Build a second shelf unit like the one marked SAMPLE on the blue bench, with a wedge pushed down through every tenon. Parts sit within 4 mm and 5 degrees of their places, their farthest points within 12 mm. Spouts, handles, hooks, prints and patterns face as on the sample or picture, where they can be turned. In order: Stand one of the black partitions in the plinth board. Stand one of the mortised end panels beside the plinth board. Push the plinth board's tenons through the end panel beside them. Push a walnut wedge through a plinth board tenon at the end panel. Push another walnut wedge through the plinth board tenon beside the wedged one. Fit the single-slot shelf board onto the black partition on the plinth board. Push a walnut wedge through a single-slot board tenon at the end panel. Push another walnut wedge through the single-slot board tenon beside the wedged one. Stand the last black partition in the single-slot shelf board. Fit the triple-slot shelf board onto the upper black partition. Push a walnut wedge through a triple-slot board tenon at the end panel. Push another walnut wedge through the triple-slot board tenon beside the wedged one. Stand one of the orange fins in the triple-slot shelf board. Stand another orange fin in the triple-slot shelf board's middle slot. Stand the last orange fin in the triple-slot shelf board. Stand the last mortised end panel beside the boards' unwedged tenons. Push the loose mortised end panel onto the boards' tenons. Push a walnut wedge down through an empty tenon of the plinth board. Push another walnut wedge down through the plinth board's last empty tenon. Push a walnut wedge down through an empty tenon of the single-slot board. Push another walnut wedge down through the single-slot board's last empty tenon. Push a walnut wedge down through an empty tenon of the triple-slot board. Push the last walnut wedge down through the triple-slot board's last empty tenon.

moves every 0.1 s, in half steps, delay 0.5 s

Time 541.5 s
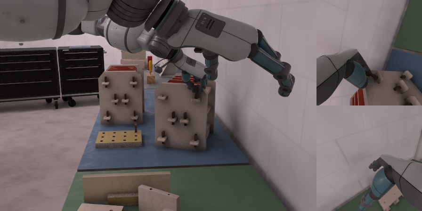C515 R544525397543572555578501437119t521486652i534629654m509630655e393486339 L541569575516581557404500527000t521455652i525432655m509444579e410499608

L504502500
L502502500500500498500
L500504500498500496500
L498504502498500494500
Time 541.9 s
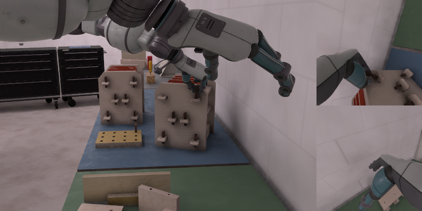C515 R544525397543572555578501438119t521486652i534629654m509630655e393486339 L541570575516579559404498529000t521455652i525432655m509444579e411499607

hold
hold
hold
L500504502498500494500
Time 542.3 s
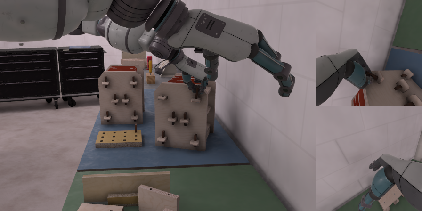C515 R544525397543572555578501437119t521486652i534629654m509630655e393486339 L541570574516579559404498528000t521455652i525432655m509444579e411499606

L496504504497500488500
L492504506495500484500
L490506505493500482500
L490506505491500480500t505485495i503517493e474514531
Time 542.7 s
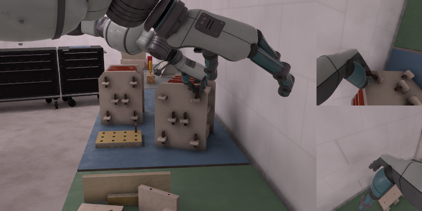C515 R544525397543572555578501437119t521486652i534629654m509630655e393486339 L541570575518579559404501528000t521455652i525432655m509444579e410500608

L490506505491500482500
L494506504495500488500
hold
hold
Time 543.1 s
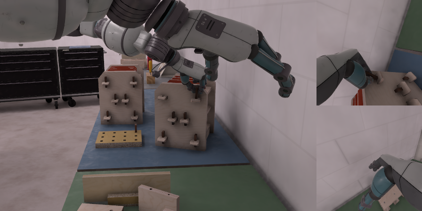C515 R544525397543572555578501438119t521486652i534629654m509630655e393486339 L541570575524579557404508528000t521455652i525432655m509444579e408501611

hold
Lt502492498i501509497
Lt501500500i500500501
L500504502t500501500i500499500
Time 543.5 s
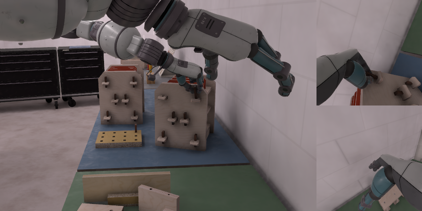C515 R544525397543572555578501438119t521486652i534629654m509630655e393486339 L539570575533578553406521527000t521455652i525432655m509444579e403504616

hold
L502500500506500498500t500501500i500500499
L500498496512500499500t500502500i500500499
L498496494514500499500t499505500i499495499m500500501
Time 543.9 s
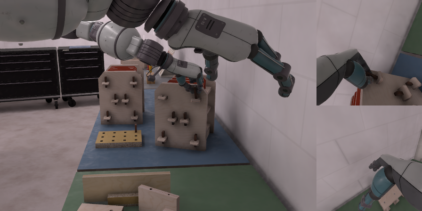C515 R544525397543572555578501438119t521486652i534629654m509630655e393486339 L539570575533578553406522527000t521455652i525431655m509444579e403504616

L498494494514500497500t500508500i499491499m500501506
L498494494516500497500t500506501i499493500m500501505
L498496494516500499500t500502501m500501509
L500496494516500499500t500499500m500499505
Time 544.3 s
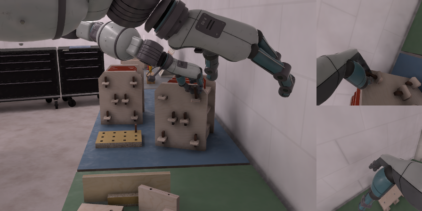C515 R544525397543572555578501437119t521486652i534629654m509630655e393486339 L539570575533577554406522527000t522457652i525429655m509444579e403504616

L500496494516500497500t500498500i500501500m500499504
L498496494516498497500m500500503
L498496494514498499500m500500502e511492487
L498496494514500499500m500500502
